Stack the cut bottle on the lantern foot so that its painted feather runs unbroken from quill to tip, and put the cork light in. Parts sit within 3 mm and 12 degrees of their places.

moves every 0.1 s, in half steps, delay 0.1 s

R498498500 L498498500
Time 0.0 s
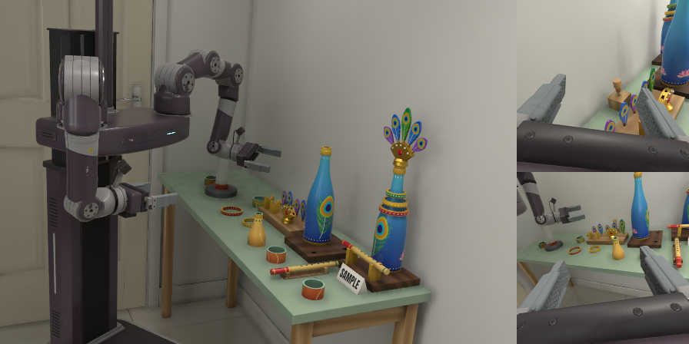C514 R447607584565507576576502435094e410535536 L525614725592507462462538416094e476543758

R503498492496504500500 L501484492500502500500
R508498477490512503500 L507464481500506500500
R515506461482518503500 L510442471500510500500
R521518450476522502500 L513428463500512500500
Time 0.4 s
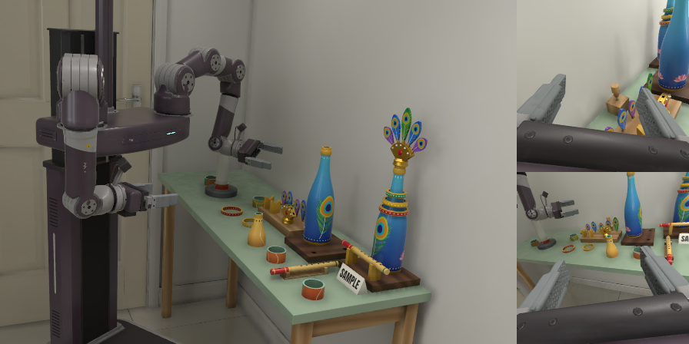C514 R448607581569512571572500430094e409533537 L526609723591507459460538417094e478539756

R522526442472524502500 L513428463500512498500
R520530438470524504500 L510440469500512498500
R514532439468524506500 L505462480
R508532439468524506500 L501482492
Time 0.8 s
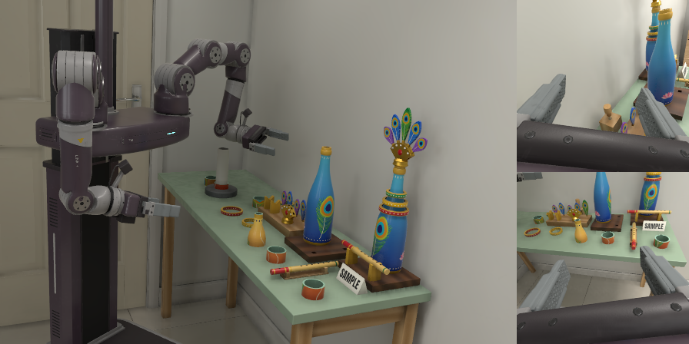C514 R453613569579527554559486421094e407529537 L529595715588507452453539420094e482524751

R502530440469522508500
R498530440469520510500
R494530440471520512500
R490530439471520512500
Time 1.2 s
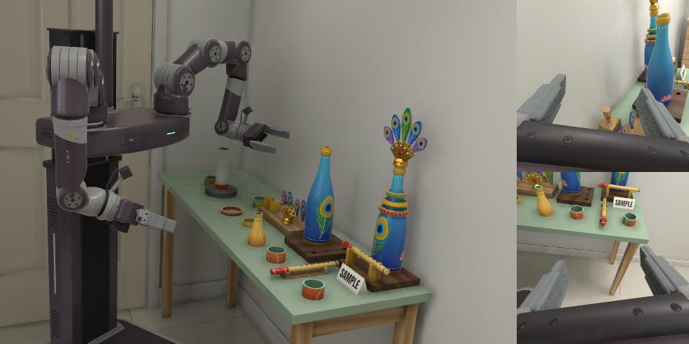C514 R453620555584542534548470417094e404527537 L529594715587507452453539421094e482522749

R484528439469520514500
R480528441469520518500
R476528442471518520500
R472528444473518522500
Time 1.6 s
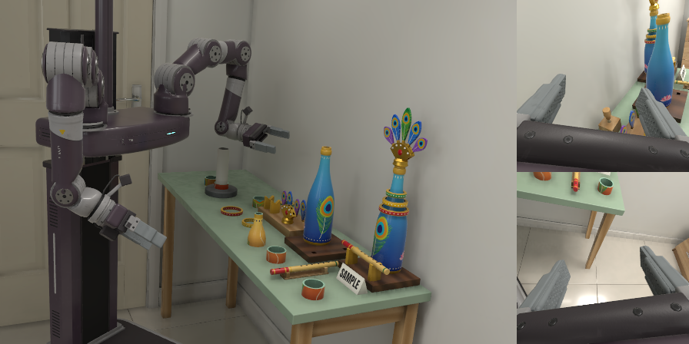C514 R450626542582556511540457419094e402525537 L529594715587507452453539421094e482522749

R466528444476518524500
R464526444476518526500
R460524447478518528500
R454524449480516529500
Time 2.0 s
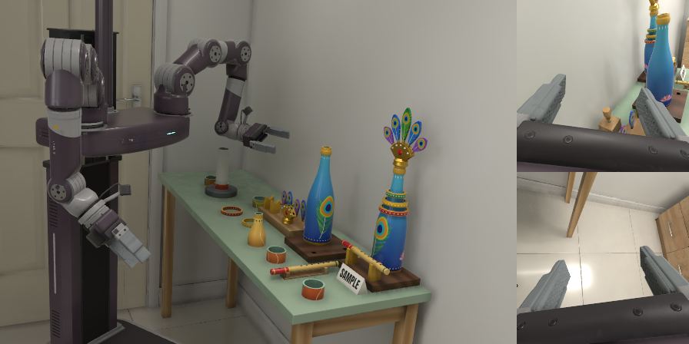C514 R443632530571570489538449423094e401523537 L529594715587507452453539421094e482522749

R450524449482516531500
R444522452486516533500
R441520456488518535500
R435518459490518535500
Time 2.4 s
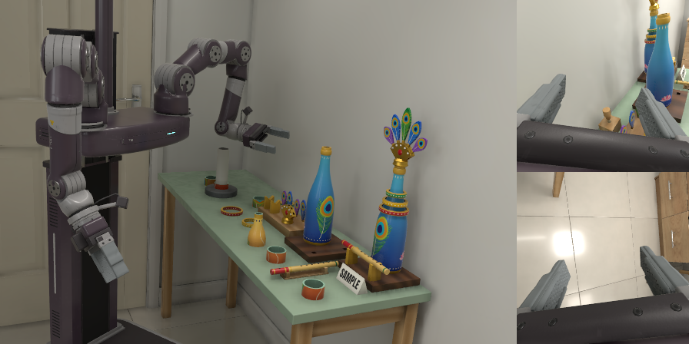C514 R431637519551582473541449424094e401522538 L529594715587507452453539421094e482522749

R429516461490518535500
R423512461492520533500
R419508466494522532500
R415504468492522533497
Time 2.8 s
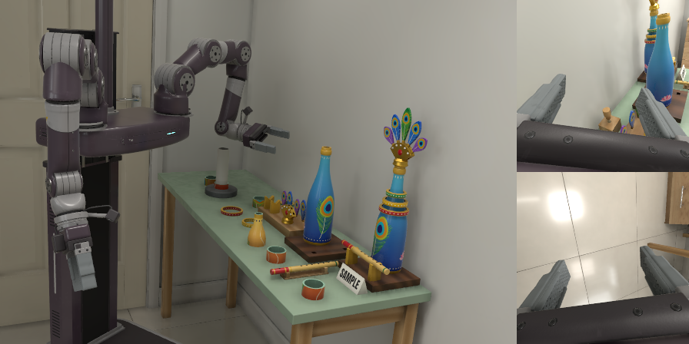C514 R416641510526589463541455421094e400521539 L529594715587507452453539421094e482522749

R414500474492524531500
R413498482492526531496
R413496488494526530500
R416496496498526530500
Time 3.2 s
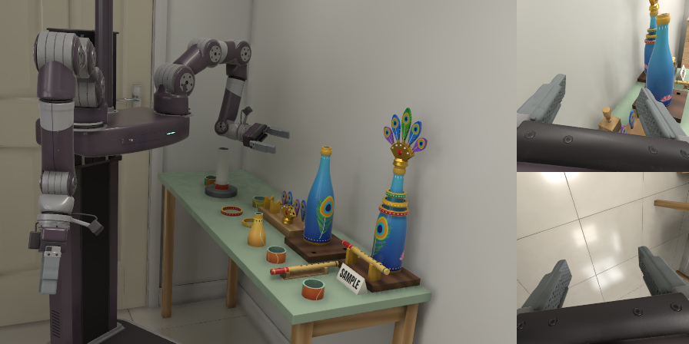C514 R397641505499590456536459416090e397520539 L529594715587507452453539421094e482522750

R418496508504526528500
R423498518508528527500
R430502529512528525500
R438504536516528523497
